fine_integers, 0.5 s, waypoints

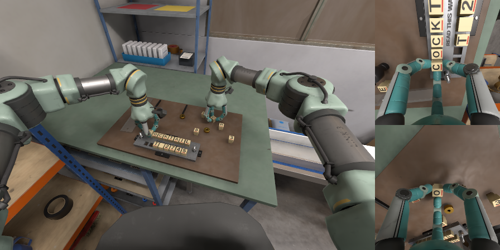R 632 -160 944, 0 0 -100, -100 -6 0, 25, tips 0 -20 147, 18 11 147, -18 10 147. L 550 135 952, -6 -5 -100, -99 -15 6, 18, tips 0 19 146, 17 -11 146, -9 -6 146. Base. Head -3 45. Camera 109 -5 1425, 70 -4 -71, -6 -100 0
63240,-16021,94372,22852,-21513,-20,2520,0,-2042,14690,1835,1058,14693,-1751,1007,14699,54973,13513,95201,23302,-19943,-164,1799,0,1864,14567,1740,-1147,14593,-950,-649,14557,0,0,0,-598,7821

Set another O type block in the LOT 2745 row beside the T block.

63208,-15999,94275,22848,-21519,-18,1800,0,-2010,14616,1694,995,14596,-957,538,14607,54902,13533,94814,23303,-19946,-161,311,0,1606,14454,1381,-883,14454,-830,-479,14471,-1,0,1,-591,7821
